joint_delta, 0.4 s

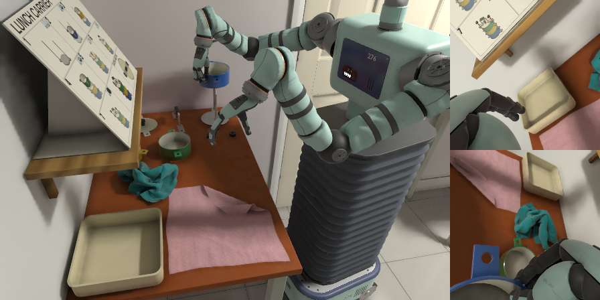R joints 42 55 -5 100 120 -137 47, 467 -345 272, -27 -18 -95, 79 52 -33, 0, tips 12 34 104, 18 45 106, 3 47 104. L joints 57 -5 -1 97 49 -145 72, 553 79 306, 1 0 -100, -100 0 -1, 81, tips 13 10 103, 18 -89 104, 3 -90 105. Torso joints 304. Base. Camera 831 684 753, -32 -74 -59, -92 39 1

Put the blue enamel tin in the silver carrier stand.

R378543634480512494397500t502516493i499488495m500496499 L502499502500501497500500 T499 B500500500
